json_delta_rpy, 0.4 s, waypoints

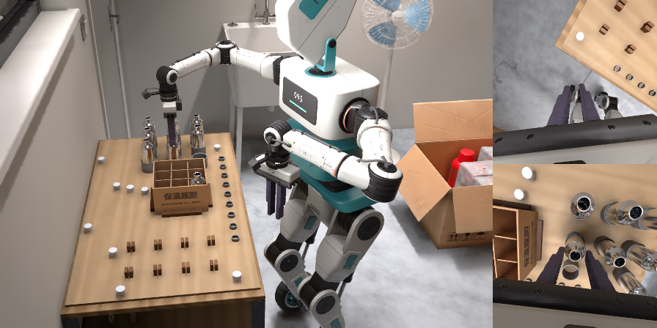R 430 -437 143, -1 0 -100, -34 -94 0, 46. L 363 239 206, 0 0 -100, 36 -93 0, 20. Base. Camera 1030 1347 1145, -39 -76 -51, -89 46 0

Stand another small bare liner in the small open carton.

{"right": {"position": {"x": 0.1, "y": 0.2, "z": 0.3}, "grip": 0.15}}
